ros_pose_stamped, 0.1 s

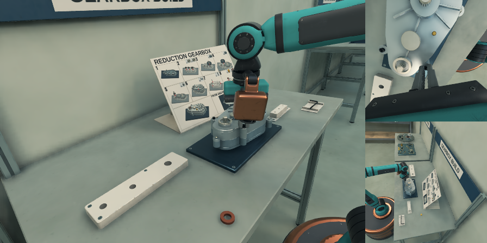R 430 111 102, 0 -1 -100, -82 -57 1, 8. Camera 181 633 382, 62 -66 -42, -75 -65 -8
pose: {position: {x: 0.4300, y: 0.1114, z: 0.1023}, orientation: {x: 0.887, y: -0.463, z: 0.001, w: 0.003}}
gripper: {position: 0.0083}

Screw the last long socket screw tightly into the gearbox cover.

pose: {position: {x: 0.4299, y: 0.1111, z: 0.1022}, orientation: {x: 0.691, y: -0.723, z: 0.003, w: -0.001}}
gripper: {position: 0.0003}
